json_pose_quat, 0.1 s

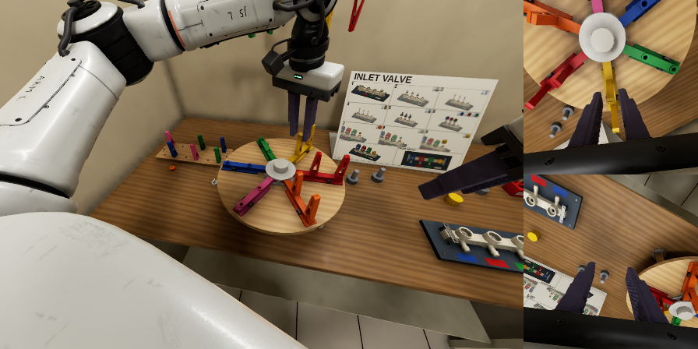R 433 -138 234, 36 10 -93, -55 83 -12, 50. L 536 135 192, 17 -3 -98, 21 98 0, 27. Base. Head 28 46. Camera 141 38 444, 61 33 -72, 47 -88 0
{"right": {"position": [0.433, -0.138, 0.234], "rotation": [0.190, -0.295, 0.936, -0.006], "gripper": 0.050}, "left": {"position": [0.536, 0.135, 0.192], "rotation": [0.088, 0.105, 0.991, -0.008], "gripper": 0.027}, "base": [0.000, 0.000, 0.000], "head": [0.489, 0.801]}

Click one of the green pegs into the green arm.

{"left": {"position": [0.533, 0.136, 0.208], "rotation": [0.089, 0.105, 0.990, -0.010]}}
